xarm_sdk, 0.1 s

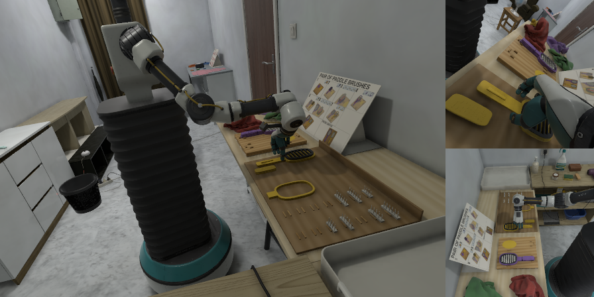R 435 -410 40, 0 0 -100, 18 98 0, 44, tips 15 17 124, 24 76 125, 6 77 125, -10 40 66, -21 39 59. Base. Camera -50 -1197 525, 27 86 -42, 92 -36 -14
arm.set_servo_cartesian([435.4, -409.9, 39.7, -180.0, -0.1, 169.3])
arm.set_gripper_position(393)
arm.move_thumb(14.9, 17.2, 124.3)
arm.move_index(23.6, 76.4, 125.4)
arm.move_middle(6.5, 76.6, 125.0)
arm.move_ring(-9.6, 40.0, 66.1)
arm.move_little(-21.1, 39.2, 59.4)
base.move(0.0, 0.0, 0.0)

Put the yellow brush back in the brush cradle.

arm.set_servo_cartesian([436.0, -409.1, 27.7, -179.9, -0.1, 169.3])
arm.set_gripper_position(391)
arm.move_thumb(15.1, 17.0, 124.3)
arm.move_index(23.5, 76.6, 125.4)
arm.move_middle(6.4, 75.8, 125.0)
arm.move_ring(-9.7, 40.0, 66.4)
arm.move_little(-20.6, 38.8, 59.5)
base.move(0.0, -0.1, 0.0)
